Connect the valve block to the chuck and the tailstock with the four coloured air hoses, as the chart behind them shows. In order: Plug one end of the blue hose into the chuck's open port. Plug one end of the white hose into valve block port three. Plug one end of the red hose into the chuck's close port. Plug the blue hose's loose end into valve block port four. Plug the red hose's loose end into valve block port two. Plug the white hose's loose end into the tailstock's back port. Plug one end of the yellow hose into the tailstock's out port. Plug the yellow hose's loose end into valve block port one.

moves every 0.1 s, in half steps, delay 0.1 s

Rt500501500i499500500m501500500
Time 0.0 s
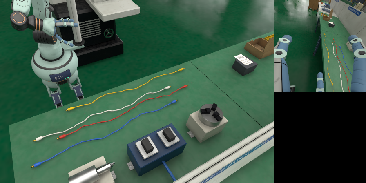C548 R416643489588534532527519406142t500418647i571541647m429541647e363582547

R504502499t500512500i490494500m510494500
R510506497
R509506495t500511499i491495499m509495499
Rt500507499i491495499m509495499
R502500499t500506500i490495500m510495500
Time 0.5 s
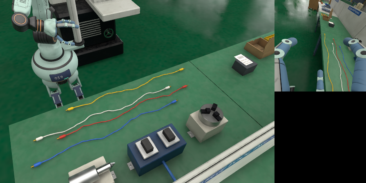C548 R417644488588534533527519406122t500431647i560535647m440535647e362582545

Rt500505500i490494500m510494500
Rt500506500i489494500m511494500
Rt500507500i490494500m510494500
Rt500508500i490494500m510494500
Rt500508500i490494500m510494500 B502503500
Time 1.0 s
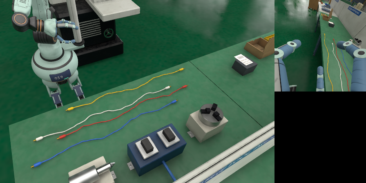C548 R417644488588534532527519406092t500441646i545526647m455526647e362582545

Rt500508500i490494500m510494500 B504508500
Rt500509500i490494500m510494500 B507513500
Rt500509500i490494500m510494500 B510517500
Rt500512500i490494500m510494500 B512522500
Rt500512500i489494500m511494500 B514526500
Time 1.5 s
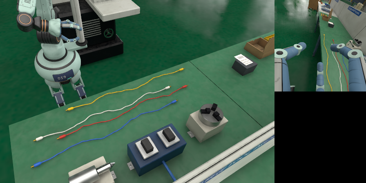C548 R424644488588534532527519406062t500454647i531518647m469518647e368582545

Rt500512500i489494500m511494500 B516530500
Rt500512500i489494500m511494500 B518532501
Rt500512500i495497500m505497500 B519535501
Rt500512500i495497500m505497500 B520536500
Rt500512500 B520536500
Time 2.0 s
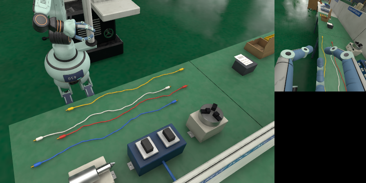C548 R444644488588534533527519406029t500473647i518510647m482510647e387582545

Rt500510496i484491492m516491492 B520536500
Rt500504500i499499500m501499500 B520536500
Rt500511495i486491492m514491492 B520535500
Rt500520490i479488484m521488484 B518533501
Rt500498502i506503503m494503503 B517530501
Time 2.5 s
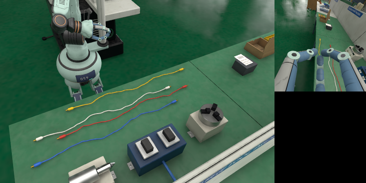C548 R467644488588534533527519406003t500487644i507504643m493504643e409582545

B515526500
Rt500492504i510507505m490507505 B513523500
Ri505504502m495504502 B510519500
B507514500
B505509500
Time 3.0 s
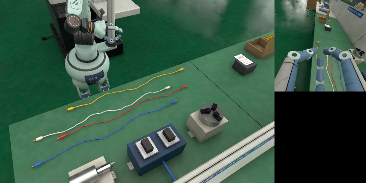C548 R482644488588534533528519406018t500483647i515508647m485508647e425582545

hold
hold
hold
hold
hold
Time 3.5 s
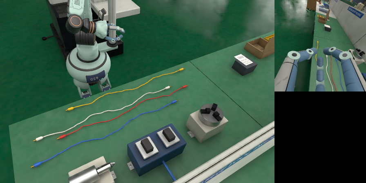C548 R483644488588534533528519406019t500483647i515509647m485509647e428582545

hold
hold
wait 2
R499506498501500504500
R498518494503500510500
R495534491504502520500
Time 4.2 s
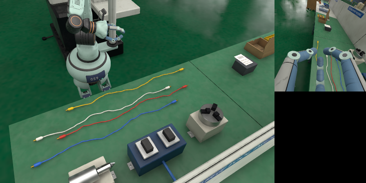C548 R483644488588535533527520406019t500483647i515509647m485509647e428581545

R491548486505502528500
R488560481505502536500
R483574472504504545500
R476582464501506550500
R469588453497508556500
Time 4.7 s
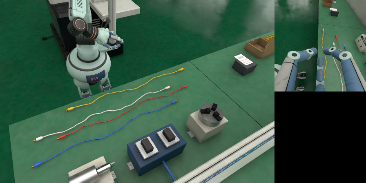C548 R480659484575557534519531407019t500483647i515509647m485509647e426580538

R462592441487508559500
R461590424479508559500
R466582404468510558500
R477570386457508551500
R497556369448504541500
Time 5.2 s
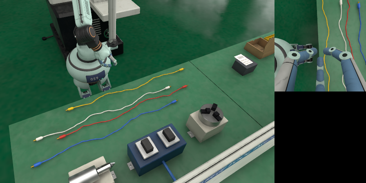C548 R469684465537591519497522403019t500482647i515509647m485509647e426579524

R528540357438500530500
R568518355433494515500
R604498363433486500500
R629480378435480487500
R635466397443474478500
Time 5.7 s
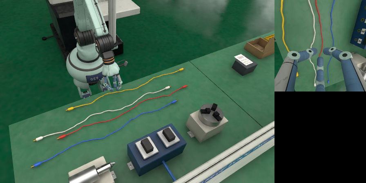C548 R479694426516594469500468405019t500482647i515509647m485509647e433582506

R628458414450470476500
R612456429461470477500
R607458446468466477500
R604464463474462479500
R602472485483458480500
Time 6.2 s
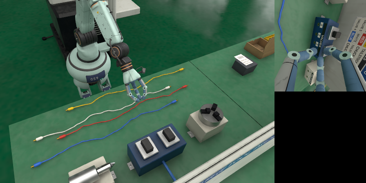C548 R514683403545568443512432428019t500482647i515509647m485509647e443587495

R600486504493456483500
R593506517500454485500
R590532526508450487500
R582558533518450490500
R564576537523452495500
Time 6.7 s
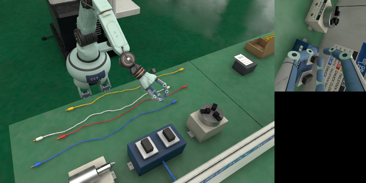C548 R542683406574557465529426439019t500482647i515509647m485509647e452595483

R544584541525456500500
R524586543528460504500
R509580541528466508500
R497574539526470511500
R491568537523474512500
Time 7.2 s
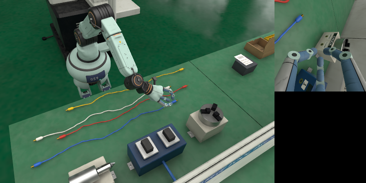C548 R553705418579561510553442438019t500482647i515509647m485509647e463612467

R484560530521478512500
R483548526516482512500
R487536519513488508500
R490526514508492506500
R494514506506496505500
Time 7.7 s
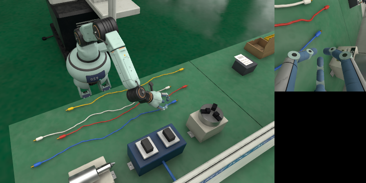C548 R549720427568564536569459441019t500482647i515509647m485509647e467623460

R497506503
hold
hold
hold
R511502509
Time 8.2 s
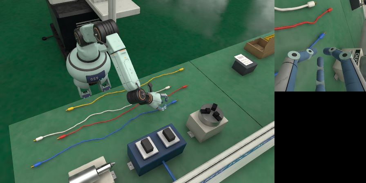C548 R548722428566564539571462441019t500482647i515509647m485509647e468625459

R522508518499498498500
R531514526501498497500
R536516528
R536518528501500497500
R532522530
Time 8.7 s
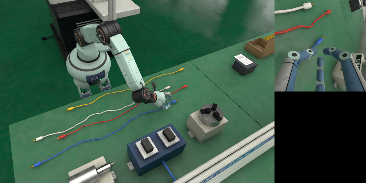C548 R555725434567563540571461441019t500482647i515509647m485509647e471627461

R529526526501500497500
R526528523
R520528517
R514524510
R506520505
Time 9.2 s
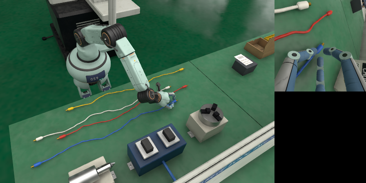C548 R562732440567562540571461441019t500482647i515509647m485509647e477632462

R503514501t500505500i496497500m504497500
R502508499
R500508500t500505500i496497500m504497500
R500508500t500505500i495497500m505497500
R500508500t500505500i495498500m505498500
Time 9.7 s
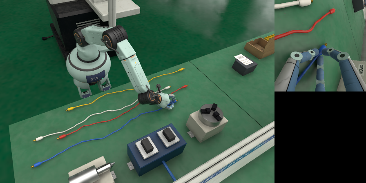C548 R563735441568562540571461441009t500488647i511506647m489506647e478634461

Rt500499500i495497500m500500499
Rt500504498i495497497m506496497
Rt500507497i491494495m510493495
Ri491494494
R501498502
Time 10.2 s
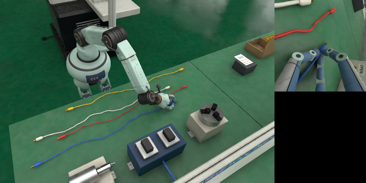C548 R563735440568562540571461441006t500490647i510506648m490506647e478635461

R501492502
R501482502
R500474500
R500470500
R500474500
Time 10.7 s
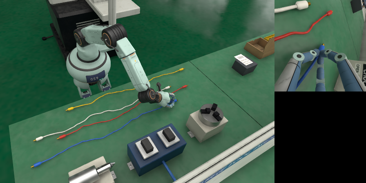C548 R563731441568562540571461441001t500490647i505502645m491506648e477632462

R500486500i496498498
hold
hold
R498490501501508497500
R499478503501518497500
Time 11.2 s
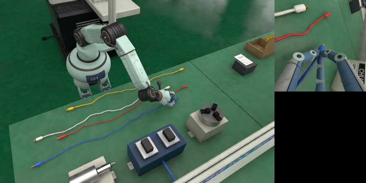C548 R563728441568562540570461441001t500490647i505503645m491506648e477630463

R501470504501528497500
R504466505501534497500
R506466505501536496500
R508470506503536495500
R511476507503536495500
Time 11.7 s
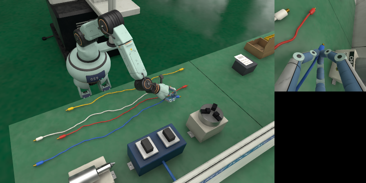C548 R564720441578559519549459423001t500490647i505503645m491506648e473618469

R513480508500538494500
R514482510500538494500
R516486510500538494500
R520490510500536492500
R524494511500536492500
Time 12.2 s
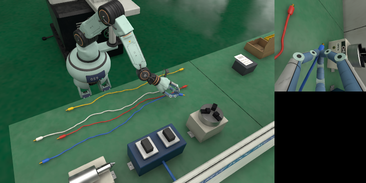C548 R568715443583554491518458411001t500490647i505503645m491506648e473610478

R527498512500538492500
R527502512499538490500
R529506512497538490500
R531508511497538490500
R534510508497538490500
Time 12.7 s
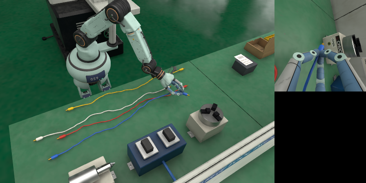C548 R576715445579547462484456412001t500490647i505503645m491506648e480611486

R535512504495538491500
R535516497496538493500
R537520492496538493500
R539524485496538493500
R541526477496538495500
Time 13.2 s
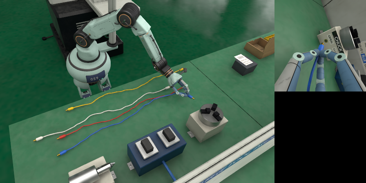C548 R585719444564540435452455425001t500490647i505503645m491506648e493621494

R538526469497534497500
R533526466497528497500
R524522469497520499500
R517516476500512500500
R508508487499506498500
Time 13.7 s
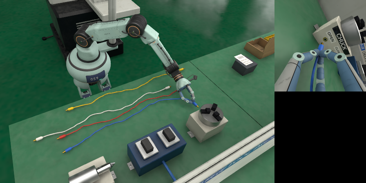C548 R593726436546537419434454441001t500490647i505503645m491506648e504638497

R503502495
hold
hold
R505500494500506500500
R508502487500510500500
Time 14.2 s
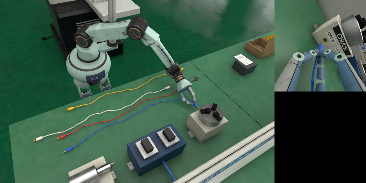C548 R594727434545537418432454442001t500490647i505503645m491506648e505640497

R512504484499512498500
R512502484497512499500
R512500484497512499500
R510502484500508500500
R507502489500504500500
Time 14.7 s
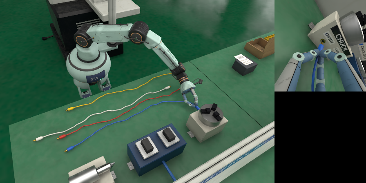C548 R596727430536535414426454451001t500490647i505503645m491506648e508648498

R506500492
R503500495500502500500
hold
hold
R502500499
hold
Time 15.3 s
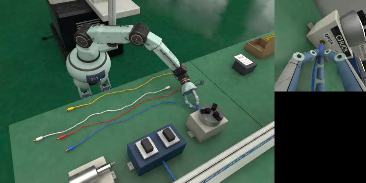C548 R597727428534536413425454452001t500490647i505503645m491506648e509650497

R503500495
R506500492
R507500489495498497500
R507500487492494496500
R506500486488492495500
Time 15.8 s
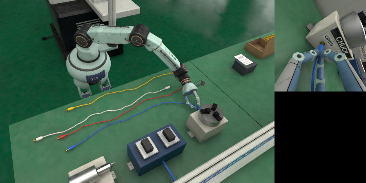C548 R598727426535534413425454452001t500490647i504503645m491506648e509652497

R507500481486490494500
R508502479490494495500
R510502478
R512498473
R514498466
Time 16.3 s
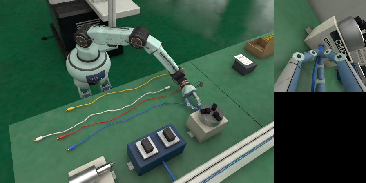C548 R600727425541526413427452451001t500490647i504503644m491507647e509655495

R514500466
R514500466
hold
R509500476
R503500489
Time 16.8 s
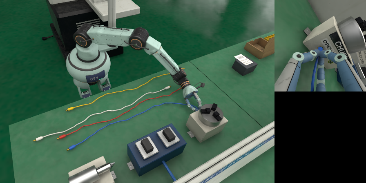C548 R601727423541526413427452452002t500491646i504503644m489509648e509657495

R494502502
R494502506
R494502508
hold
hold
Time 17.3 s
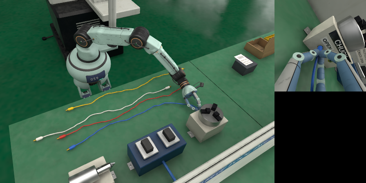C548 R600727424541526412426453452001t500490647i504502644m492507648e509654495

hold
R499498503t500505497i498499498m507494495
R497494505t500500498i503502500m501497497
R495476510508498504500t500494500i509505502m495501499
R490458516515496508500t500493500i510506503m493502500
R479452521520488510500i508505502m493503501
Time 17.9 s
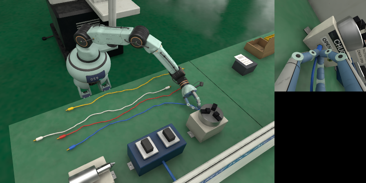C548 R599725425541528413427453450003t500489646i507504645m492505646e508651495

R470460526521478512500
R462472527516470512500
R460480527514466510500
R458486526514464510500
R460490527512464511500
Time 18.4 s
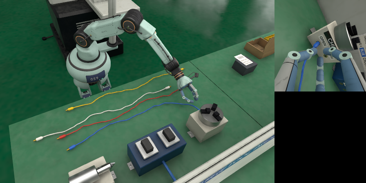C548 R592716432554545429445456430018t500483647i515509647m485508647e497627493

R460492525510464512500
R460494525508464512500
R458496526507464510500
R458496526507464510500
R456498528506462511500
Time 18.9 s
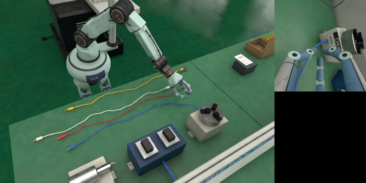C548 R581714441569556454476459412018t500483647i515509647m485508647e484613490

R455500529503462510500
R455502529503462510500
R453504530502462508500
R451508530500462506500
R451510532499462504500
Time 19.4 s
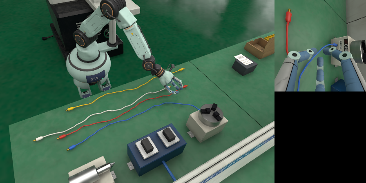C548 R569714450575563482511461409018t500483647i515509647m485508647e474605487

R450514535501460502500
R448516533503460501500
R449520533501460502500
R455522531500460500500
R463528528502462499500
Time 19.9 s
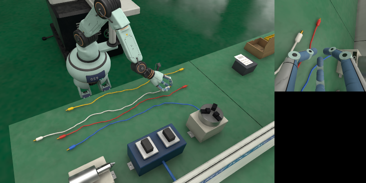C548 R555718460576565509543461419018t500483647i515509647m485509647e468604482

R470532524502462499500
R481534519500466500500
R492532513500474500500
R499526509500480500500
R501522504500486500500
